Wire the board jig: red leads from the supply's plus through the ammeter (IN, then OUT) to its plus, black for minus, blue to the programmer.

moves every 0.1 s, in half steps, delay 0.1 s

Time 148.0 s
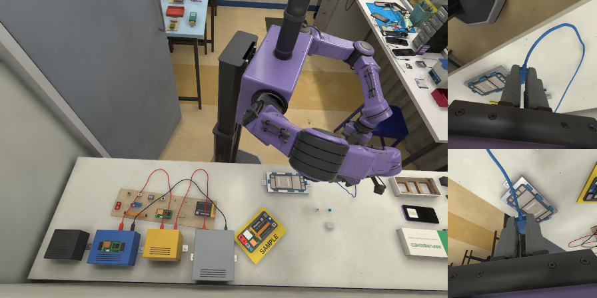C559 R603685332476595519437500422015e546591303 L631698368480595477576500435012e654646464

R513472517500550500500 L517448524500450500500e505458534
R513472517500552500500 L517450526500450500500e504458538
R513472517500552500500 L518450528500448500500e504458536
R513472517500552500500 L523452531500448500500e500460539
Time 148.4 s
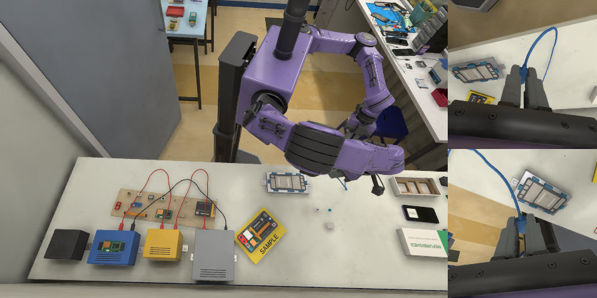C559 R605681334482595525419500442015e543588305 L634690372487595472591500458012e655640470

R517474524500552500500 L529454546500448500500e498462552
R523474531500552500500 L537456560501448502500e494462570
R532476541500550500500 L549460580501448502500e489468588
R539476552500550500500 L555462595501450502500e482472600
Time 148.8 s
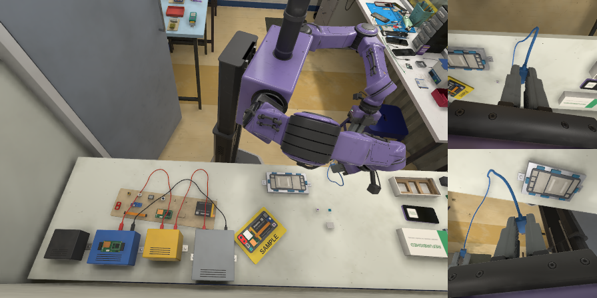C559 R607677338490595529406500467015e541584308 L638683378496595469599500485012e654634477

R542476557500552500500 L559464602500450500500e474476604
R543478559500552500500 L560466606502450499500e469480606
R543478559500552500500 L562466608502448499500e462480604
R543478559502552499500 L562466608502448499500e457486601
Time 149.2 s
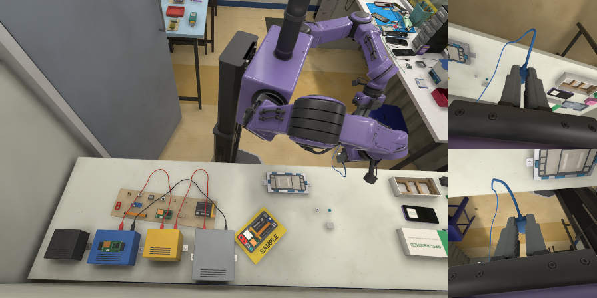C559 R614673346498595530400500494015e543579314 L647677393504595469599500512012e651630493

R543478559502552499500 L562466608502448499500e453492595
R543478559499550498500 L562466608502450499500
R542478557499548498500 L560468606502452501500
R539478554500546500500 L556470599501454502500
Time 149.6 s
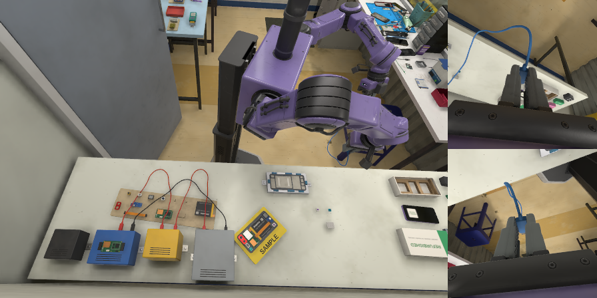C559 R620670355506595530402500522015e546574322 L656671409512595471592500539012e644628508

R532482543502538499500 L545476581501462502500
R523488531502528499500 L533482560500472500500
R513492519 L520488534502482499500
R506496507500508500500
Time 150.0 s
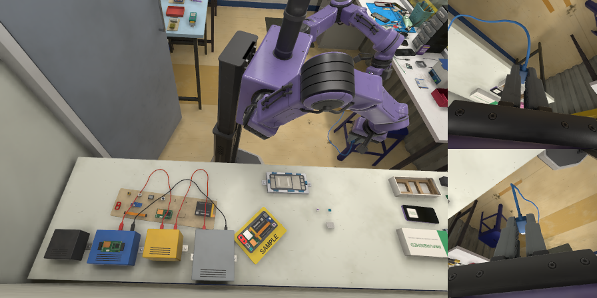C559 R626667363513595528410500543015e549571331 L664667423517595474581501558012e637628518

R502498501
hold
hold
hold
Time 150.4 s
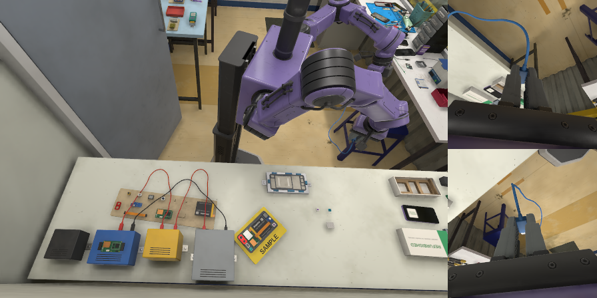C559 R626666364514595527411500546015e549570332 L665667425519595476579500562012e636628519

hold
hold
hold
hold
hold
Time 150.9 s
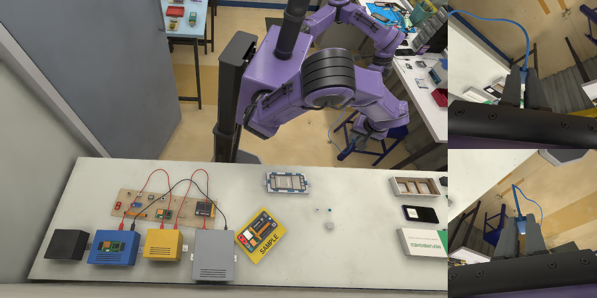C559 R626666364514595527411500546015e549570332 L665667425519595476579500562012e636628519

hold
B497500505
R500500500 B489500516
B479499532
L493496506 B470499548
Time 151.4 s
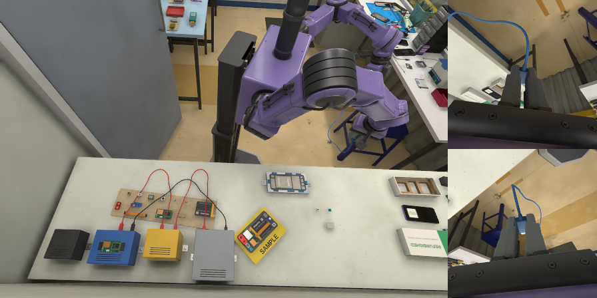C559 R626667366513595528410499543015e549570333 L663667429519595477577500564012e633628521

R492496508 B462498560
R496496507 L494496508 B456497568
B453497575
B452497576
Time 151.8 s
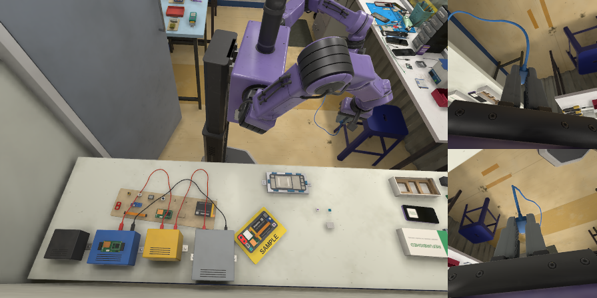C559 R619666389508595529404500527015e549570340 L644667457523595480565500576012e602628540

L498500499 B452497574
B454497570
B460497562
B467498551
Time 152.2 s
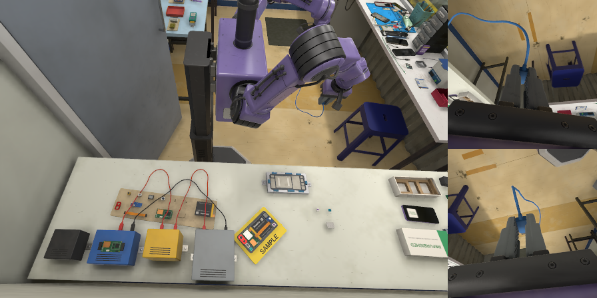C559 R605666411502595530400500506015e548570350 L615666483527595485547500588012e556628556

R503502497 L505502497 B476499536
B486499520
R507504494 L509502494
B500499498
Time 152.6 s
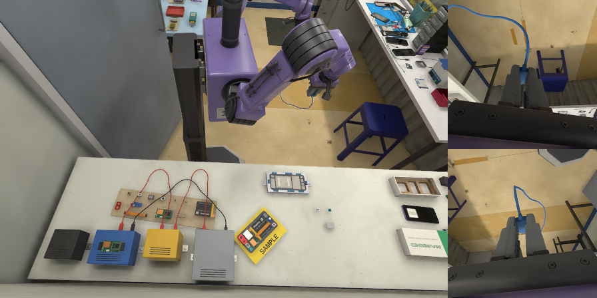C559 R597666420499595530400500497015e546570355 L601666493528595488539500592012e531628560

R505502497 B501499491
B500499486
B500499481
R496498499 B499499475
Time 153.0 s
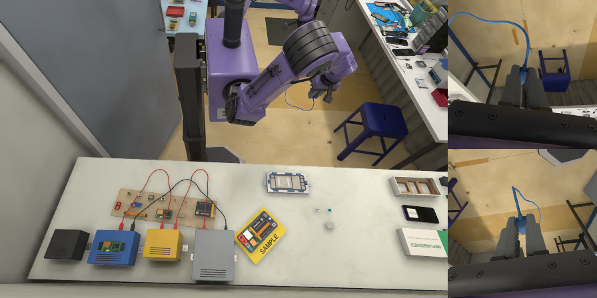C559 R598667417499595530400500499015e545570354 L604667490527595487541500591012e534628560

L501498498 B500499469
R501500498 L503500497 B500499464
R501500498 B500499460
B500499456
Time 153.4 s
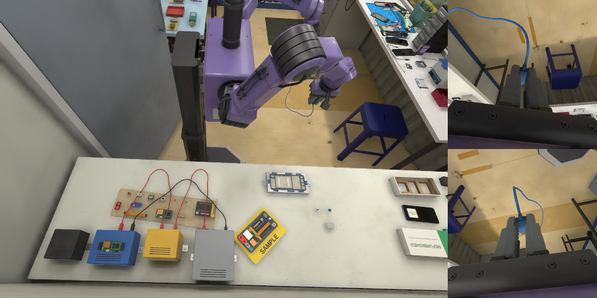C559 R596666408502595530400500509015e538570350 L609666479526595485550500587012e545628556

B500499451
B500499446
L499500498 B499499442
R499500498 L499500498500502500500 B500499438
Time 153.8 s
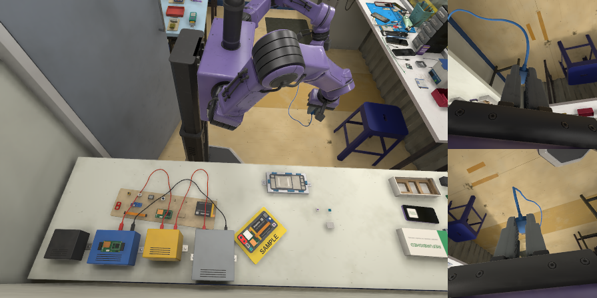C559 R592666394507595530403500523015e527570345 L615666462524595481561500579012e562628548

R499500498500502500500 L499500498 B500499434
B500499430
B499499427
B499499424
